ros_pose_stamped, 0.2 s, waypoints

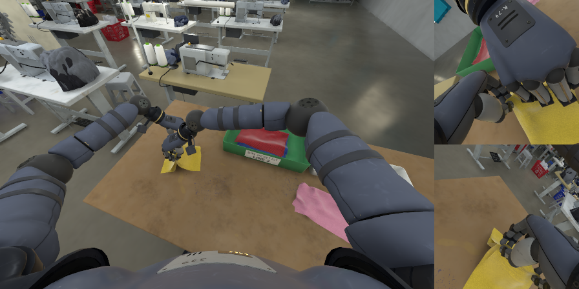R 459 174 99, 0 2 -100, -7 100 2, 0, tips 16 44 122, 22 58 125, 5 58 125, -13 54 122, -27 56 109. L 561 172 98, 0 -2 -100, -7 100 -2, 0, tips 16 -44 122, 21 -58 125, 4 -58 124, -13 -55 122, -27 -57 109. Base. Head 0 52. Camera 125 0 621, 61 0 -79, 0 -100 0
right_pose: {position: {x: 0.4590, y: 0.1740, z: 0.0991}, orientation: {x: -0.036, y: 0.999, z: 0.011, w: 0.001}}
right_gripper: {position: 0.0000}
right_thumb: {thumb_x: 0.0161, thumb_y: 0.0438, thumb_z: 0.1220}
right_index: {index_x: 0.0215, index_y: 0.0580, index_z: 0.1245}
right_middle: {middle_x: 0.0045, middle_y: 0.0582, middle_z: 0.1246}
right_ring: {ring_x: -0.0127, ring_y: 0.0542, ring_z: 0.1216}
right_little: {little_x: -0.0272, little_y: 0.0559, little_z: 0.1095}
left_pose: {position: {x: 0.5607, y: 0.1718, z: 0.0984}, orientation: {x: -0.035, y: 0.999, z: -0.012, w: 0.001}}
left_gripper: {position: 0.0000}
left_thumb: {thumb_x: 0.0162, thumb_y: -0.0438, thumb_z: 0.1218}
left_index: {index_x: 0.0207, index_y: -0.0582, index_z: 0.1245}
left_middle: {middle_x: 0.0043, middle_y: -0.0583, middle_z: 0.1245}
left_ring: {ring_x: -0.0127, ring_y: -0.0550, ring_z: 0.1216}
left_little: {little_x: -0.0274, little_y: -0.0565, little_z: 0.1094}
base: {forward: 0.0000, left: 0.0000, turn_left: 0.000}
head: {pan: -0.002, tilt: 0.909}

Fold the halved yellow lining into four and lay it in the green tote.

right_pose: {position: {x: 0.4592, y: 0.1731, z: 0.1269}, orientation: {x: -0.031, y: 0.999, z: 0.011, w: 0.001}}
right_thumb: {thumb_x: 0.0174, thumb_y: 0.0557, thumb_z: 0.1169}
right_index: {index_x: 0.0204, index_y: 0.0501, index_z: 0.1215}
right_middle: {middle_x: 0.0038, middle_y: 0.0549, middle_z: 0.1225}
right_ring: {ring_x: -0.0127, ring_y: 0.0549, ring_z: 0.1216}
right_little: {little_x: -0.0272, little_y: 0.0558, little_z: 0.1095}
left_pose: {position: {x: 0.5609, y: 0.1719, z: 0.1262}, orientation: {x: -0.032, y: 0.999, z: -0.012, w: 0.000}}
left_thumb: {thumb_x: 0.0174, thumb_y: -0.0551, thumb_z: 0.1169}
left_index: {index_x: 0.0207, index_y: -0.0492, index_z: 0.1215}
left_middle: {middle_x: 0.0038, middle_y: -0.0561, middle_z: 0.1233}
left_ring: {ring_x: -0.0127, ring_y: -0.0549, ring_z: 0.1216}
left_little: {little_x: -0.0275, little_y: -0.0564, little_z: 0.1094}
